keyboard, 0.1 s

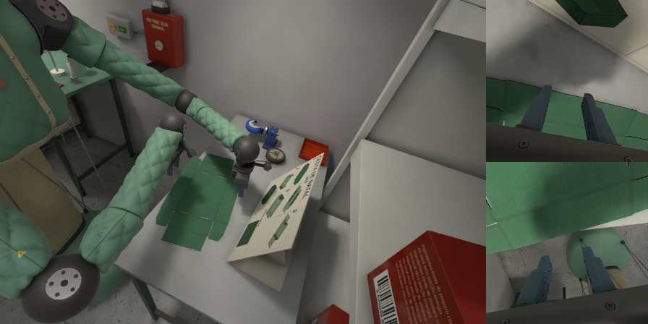R -185 680 637, -7 100 0, -27 -2 -96, 41. L 97 715 589, 6 100 -3, -18 -2 -98, 40. Base. Camera 774, 10 69 72, 99 -14 0

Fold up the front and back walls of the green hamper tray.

R> f1
